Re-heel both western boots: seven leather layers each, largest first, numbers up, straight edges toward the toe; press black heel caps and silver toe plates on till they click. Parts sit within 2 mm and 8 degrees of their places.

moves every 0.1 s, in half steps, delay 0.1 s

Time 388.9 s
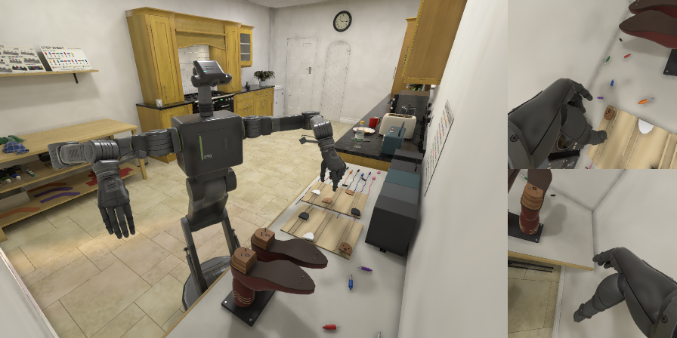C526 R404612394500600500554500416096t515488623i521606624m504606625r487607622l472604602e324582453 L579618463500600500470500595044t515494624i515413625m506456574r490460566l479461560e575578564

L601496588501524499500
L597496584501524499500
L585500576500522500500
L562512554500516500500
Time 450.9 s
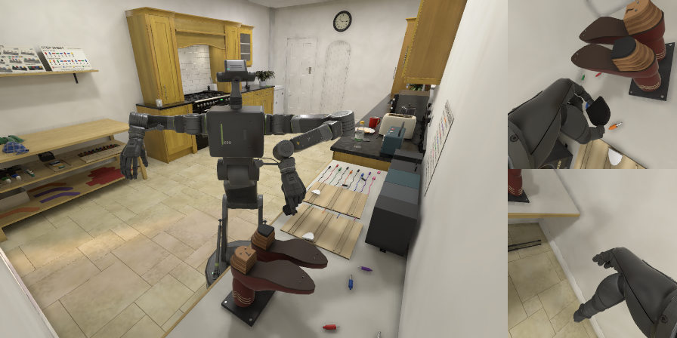C526 R375612481500600500497500400096t515488623i521606624m504606625r487607622l472604602e343582574 L532629435512599505478497598029t515484624i515425625m506455562r490458556l478458551e591563491

L375460469499482496500e373468424
L373470473499484496500e362472437
L372474477499484496500e356474450
L378478480497484495500e358486463
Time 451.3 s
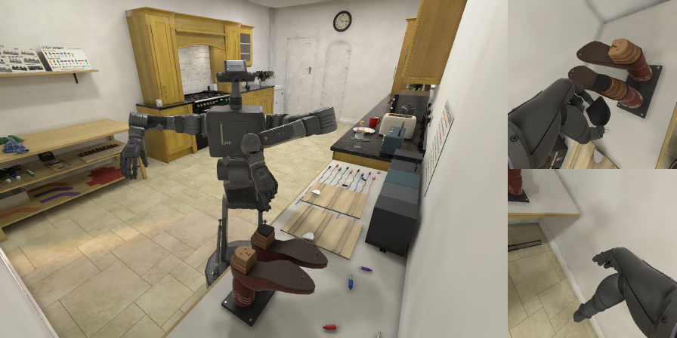C526 R375612480500600500497500400096t515488623i521606624m504606625r487607622l472604602e343582574 L505621428514599507465498594029t515484624i515425625m506455562r490458556l478458551e564555475

L387482484496484497500e370498475
L411496487498488498500e393508485
L441512490498492500500e426512492
L470518495e456512495
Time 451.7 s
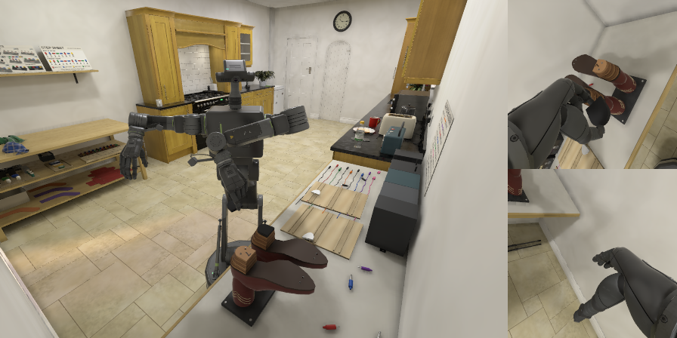C526 R374612480500600500497500400096t515488623i521606624m504606625r487607622l472604602e343582574 L481618424516598508455500589029t515484624i515425625m506455562r490458556l478458551e537554469

L490510498e480510497
hold
L504498503500500500500
hold
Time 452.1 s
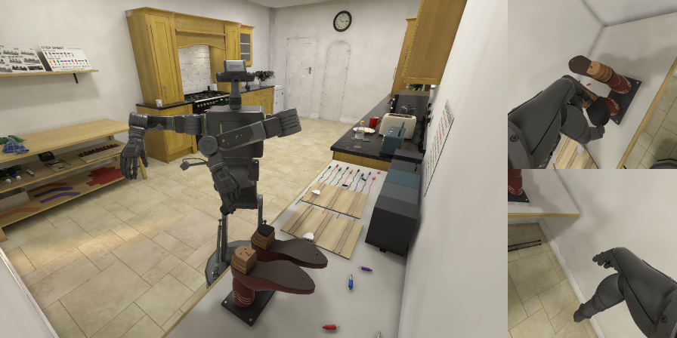C526 R375612480500600500497500400096t515488623i521606624m504606625r487607622l472604602e343582574 L477620424516598507454501589029t515484624i515425625m506455562r490458556l478458551e532556468

B501499501
B505495506
B513488517
B523479530
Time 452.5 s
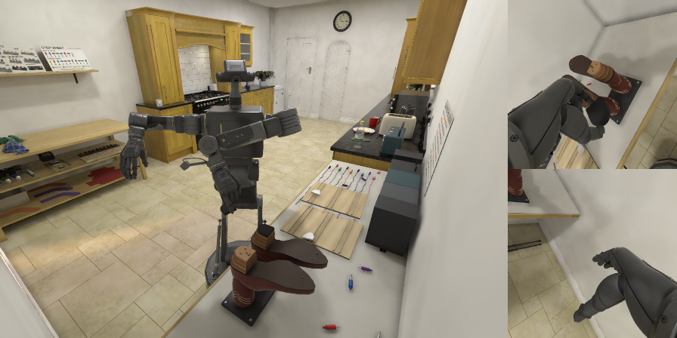C526 R375612480500600499498499400096t515488623i521606624m504606625r487607622l472604602e342582573 L478620424516598507453501588029t515484624i515425625m506455562r490458556l478458551e531556468

B532470540
B539464549
L494502490 B544460555
B547459557
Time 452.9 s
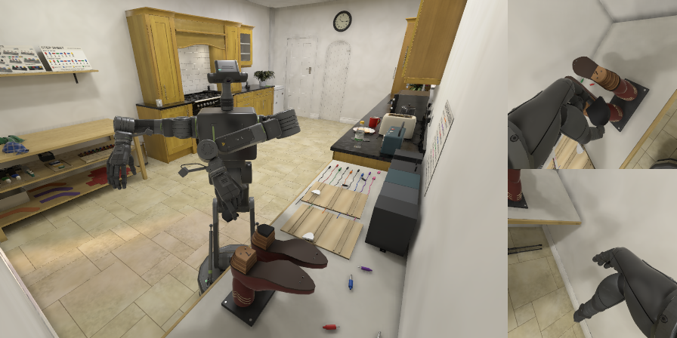C526 R371612451500600500511500401096t515488623i521606624m504606625r487607622l472604602e324582533 L480620409515598510441501581029t515484624i515425625m506455562r490458556l478458551e527556459

B547459557
B544462555
B539465549
B532470541
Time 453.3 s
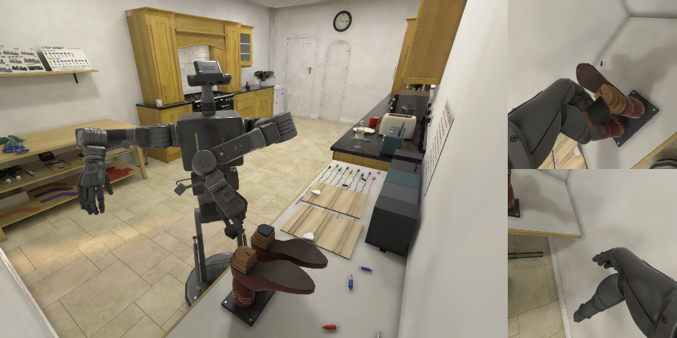C526 R371613418501600500526500403096t515488623i521606624m504606625r487607622l472604602e314582499 L486620393513598512430501571029t515484624i515425625m506455562r490458556l478458551e526556452

B524477532
B515486520
hold
hold
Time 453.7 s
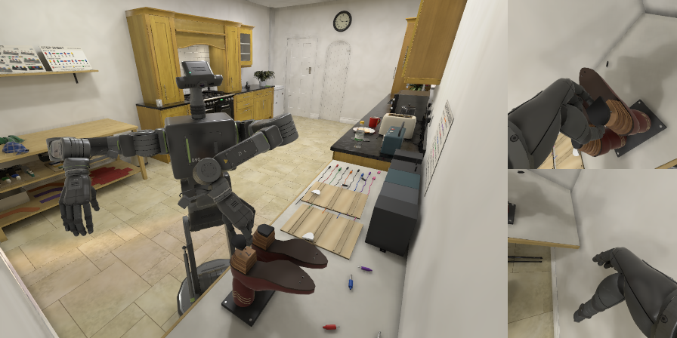C526 R374613397500600500536500407096t515488623i521606624m504606625r487607622l472604602e309582472 L491620383512598513423501564029t515484624i515425625m506455562r490458556l478458551e525556447

hold
hold
hold
hold
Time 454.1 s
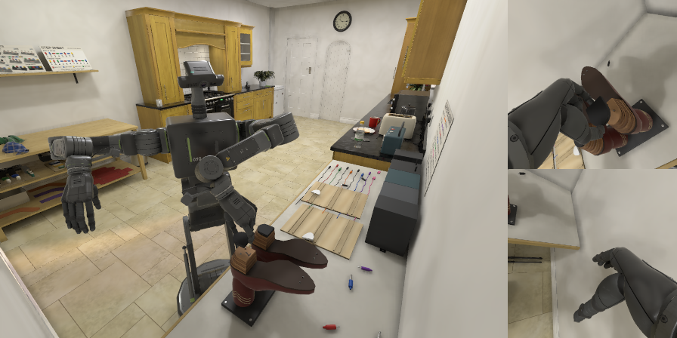C526 R375612399500600499536499407096t515488623i521606624m504606625r487607622l472604602e309582472 L492620385512598513423501564029t515484624i515425625m506455562r490458556l478458551e525556447

hold
hold
hold
hold
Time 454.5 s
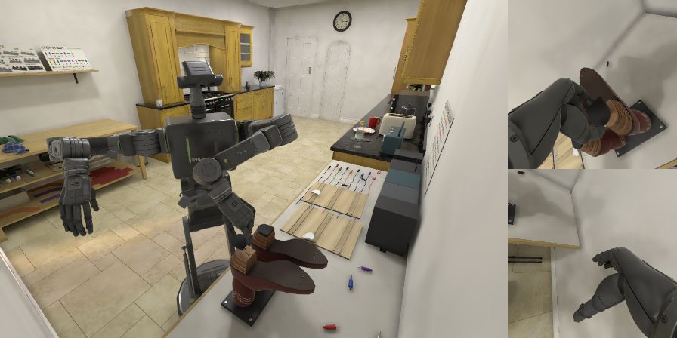C526 R374612397500600500536500407096t515488623i521606624m504606625r487607622l472604602e309582472 L491620384512598513423501564029t515484624i515425625m506455562r490458556l478458551e524556446

L503500502
L508514498
L514528497500498500500
L514534500
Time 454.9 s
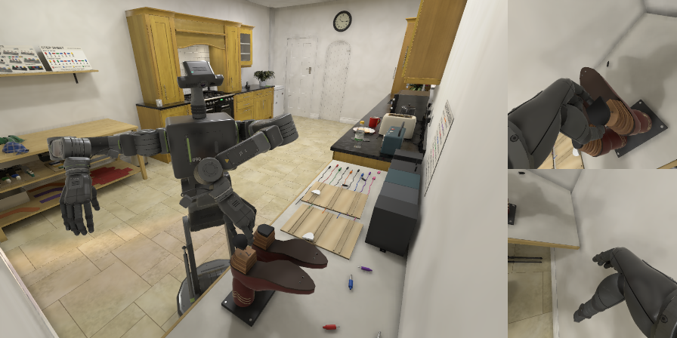C526 R375612398500600500536500407096t515488623i521606624m504606625r487607622l472604602e309582472 L492621384512598513423501564029t515484624i515425625m506455562r490458556l478458551e525557446

L509530501
L503518502
hold
hold
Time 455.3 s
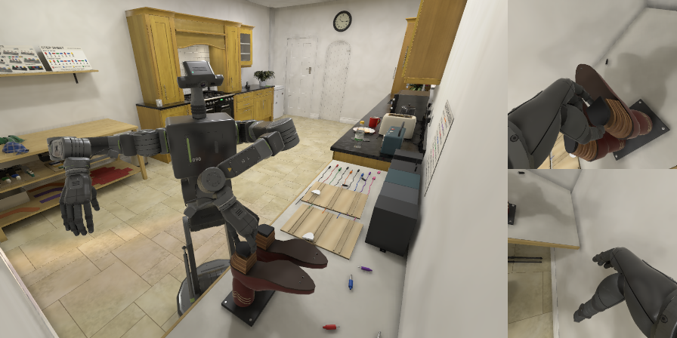C526 R375612397500600500536500407096t515488623i521606624m504606625r487607622l472604602e309582472 L493627384512598513422501563029t515484624i515425625m506455562r490458556l478458551e526560445

hold
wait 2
L503498502
L504498505
hold
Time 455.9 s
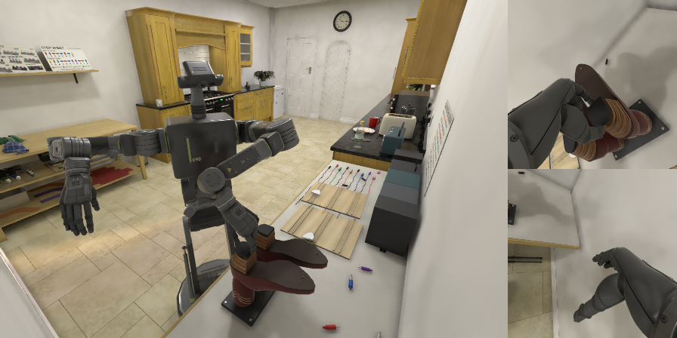C526 R375612397500600500536500407096t515488623i521606624m504606625r487607622l472604602e309582472 L493628384512598513423501563029t515484624i515425625m506455562r490458556l478458551e526560445

hold
hold
L502500504499502502500
L504502505495506504500
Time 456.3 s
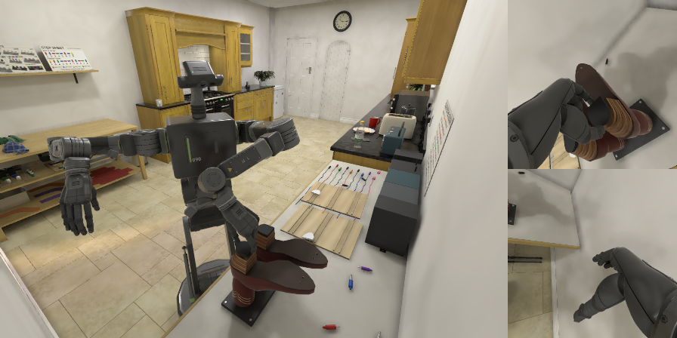C526 R375612397500600500536500407096t515488623i521606624m504606625r487607622l472604602e309582472 L494628384512598513423501563029t515484624i515425625m506455562r490458556l478458551e526560446

L505504503491506506500
L504504505493506507500
L502504504495504504500
L503504502
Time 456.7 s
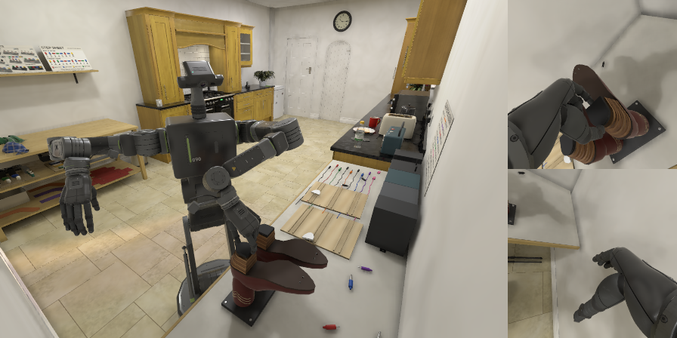C526 R375612398500600500536500407096t515488623i521606624m504606625r487607622l472604602e309582472 L494629385508599508426501567029t515484624i515425625m506455562r490458556l478458551e530561448

hold
L502502501
L502502501
L501502503
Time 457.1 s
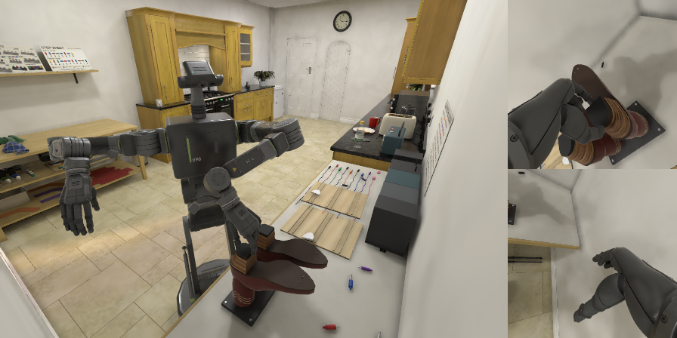C526 R375612397500600500536500407096t515488623i521606624m504606625r487607622l472604602e309582472 L494630384508599508426501567029t515484624i515425625m506455562r490458556l478458551e530561447

hold
hold
Lt502487499i502513498m500500501r500499500
Lt503477496i503523494m500501502r500500501
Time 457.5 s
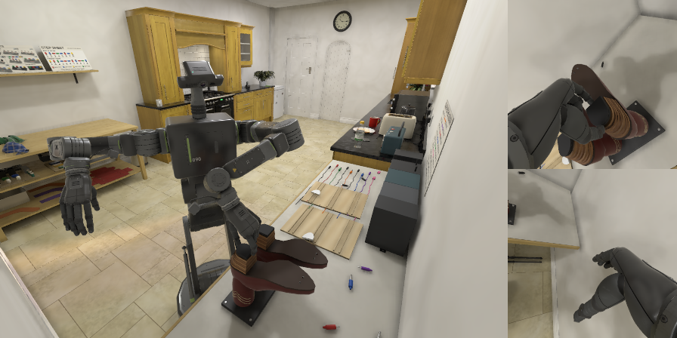C526 R375612397500600500536500407096t515488623i521606624m504606625r487607622l472604602e309582472 L494630384508599507425501567029t515484624i515425625m506455562r490458556l478458551e530561447

L502500501t503469492i504531490
L502502501m500501500r500499500
L502502501t502468492i504532490m500499499r500499499
L502504501i505532490
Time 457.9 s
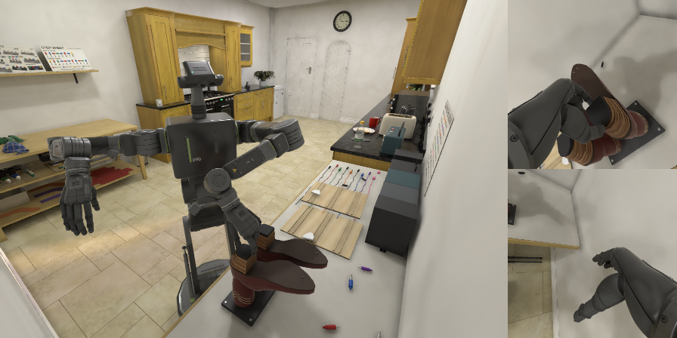C526 R375612397500600500536500407096t515488623i521606624m504606625r487607622l472604602e309582472 L494630385508599508425501567027t516483624i514426625m506456564r490457557l478458551e530562447

L502506501
L501508503
L501510503
L502512501
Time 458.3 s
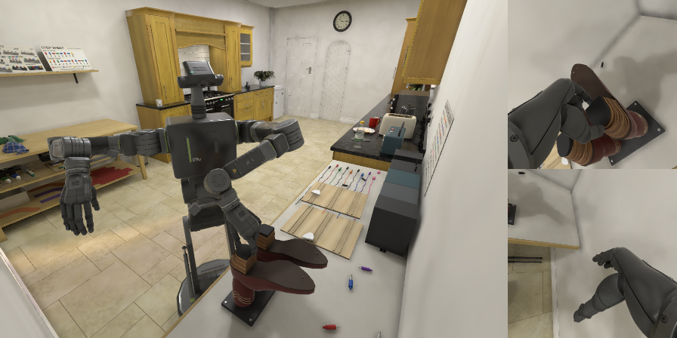C526 R375612398500600500536500407096t515488623i521606624m504606625r487607622l472604602e309582472 L494631384508599507425502567028t515483624i514426625m506455563r490457556l478458551e530562447

L502512501
L501514503
L502516501
L503516502
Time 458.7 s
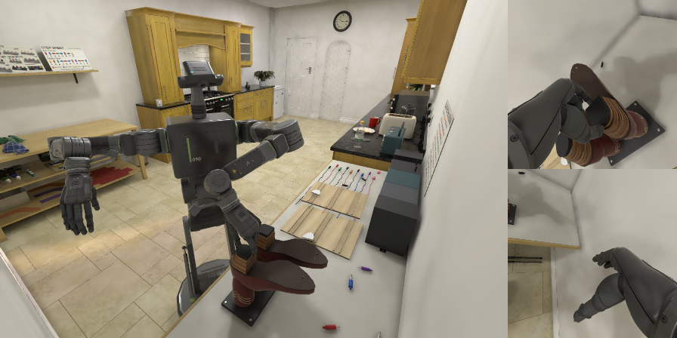C526 R375612398500600500536500407096t515488623i521606624m504606625r487607622l472604602e309582472 L494631384508599507425502567028t514483624i514426625m506455563r490457556l478458551e530562447

L502518504
L501520503
L503500499500500500500
hold
hold
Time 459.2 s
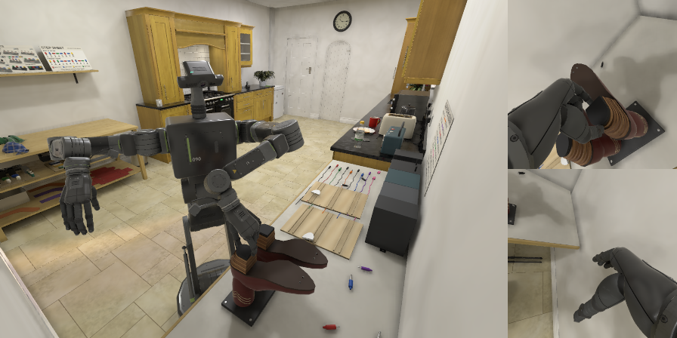C526 R375612398500600500536500407096t515488623i521606624m504606625r487607622l472604602e309582472 L494631384508599507425502567028t514483624i514426625m506455563r490457556l478458551e530563447

hold
hold
L500504500502500501500t504467491i505530491
Lt504469491i505529491
L501504503t501485497i502514497
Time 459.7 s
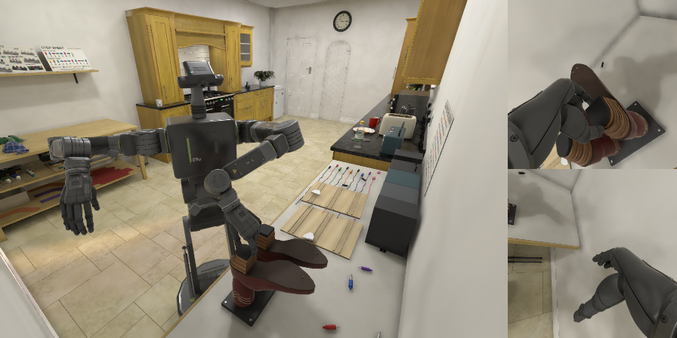C526 R375612398500600500536500407096t515488623i521606624m504606625r487607622l472604602e309582472 L494631384508599507425501566028t514483624i514426625m506455563r490457556l478458551e530563447

Lt500501500i500501500
Li500499500
Lt500502500i500499500
L501484503t500502500i500499500
L501454503t500503500i500498500
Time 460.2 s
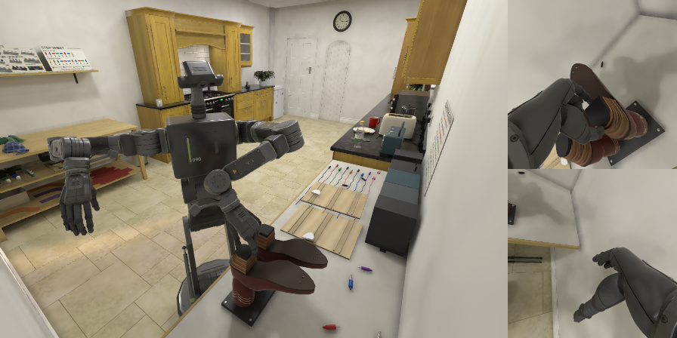C526 R375612397500600500536500407096t515488623i521606624m504606625r487607622l472604602e309582472 L494631384508599507425501567031t513486624i514424625m506455563r490457556l478458551e530563447

L502440501t501507500i501492500m500501504r500500503l500501503
L503448502t501505500i501493500m500500506r500502506
L502470504t501503500m500500506r500501504l501503504
L502486501t501500500m500500506r500503504l501501504
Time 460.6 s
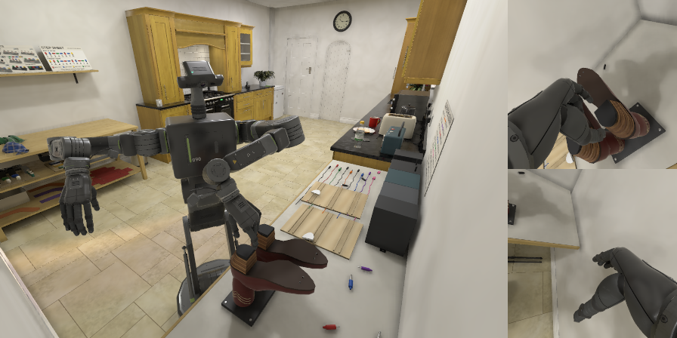C526 R375612397500600500536500407096t515488623i521606624m504606625r487607622l472604602e309582472 L494622384508599507425501567040t514491624i514417625m506455566r490458559l478459553e531558449

L502496501m500501505r500502504l500500503
Lm500501504l500500503
hold
Lr500500501
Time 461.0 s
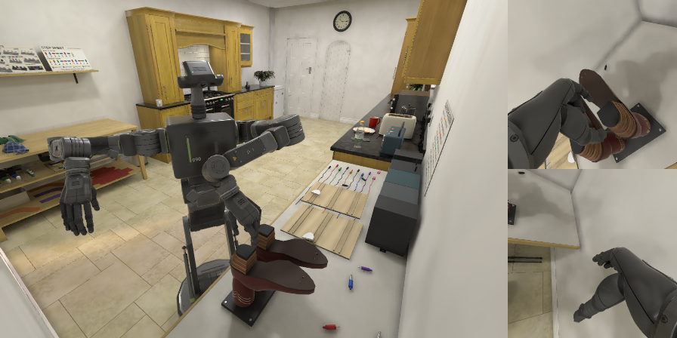C526 R375612397500600500536500407096t515488623i521606624m504606625r487607622l472604602e309582472 L494620384508599507425501567040t515491624i515416625m506456573r490460565l478461558e531558449

Lt500502501i500496501
Lt500509501i500489501
Lt500516500i500483500
Lt500518498i501483498r500499501l500500501
hold
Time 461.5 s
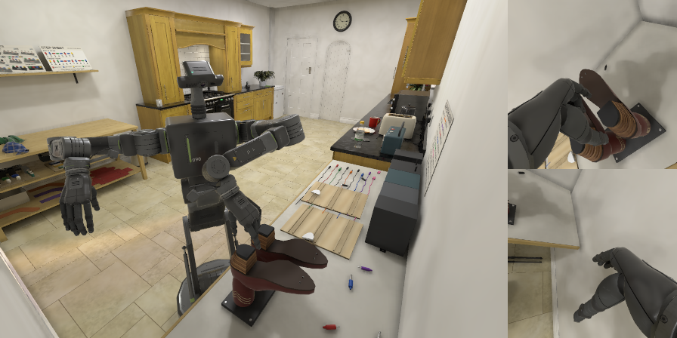C526 R375612397500600500536500407096t515488623i521606624m504606625r487607622l472604602e309582472 L494620384508599507425501567059t515503625i514401626m506456574r490460565l478461559e531558449

hold
hold
hold
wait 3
L513478506t500491501i499505501
